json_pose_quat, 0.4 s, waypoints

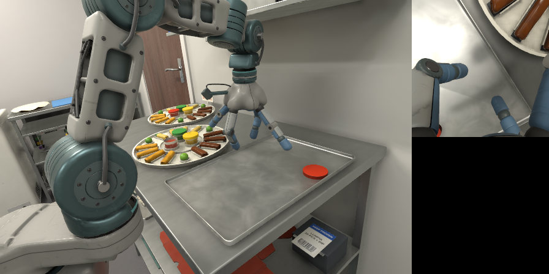R 585 -16 63, -1 8 -100, 98 18 0, 59, tips 0 -39 158, 124 0 138, 0 39 158, -124 0 138. Base. Camera 187 -472 320, 48 80 -37, 82 -56 -14
{"arm": {"position": [0.585, -0.016, 0.063], "rotation": [0.031, -0.640, -0.767, -0.027], "gripper": 0.059, "thumb": [0.000, -0.039, 0.158], "index": [0.124, 0.000, 0.138], "middle": [0.000, 0.039, 0.158], "ring": [-0.124, 0.000, 0.138]}, "base": [0.000, 0.000, 0.000]}

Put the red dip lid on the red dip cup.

{"arm": {"position": [0.626, -0.161, 0.058], "rotation": [0.007, -0.615, -0.789, -0.005], "middle": [0.000, 0.040, 0.158]}}
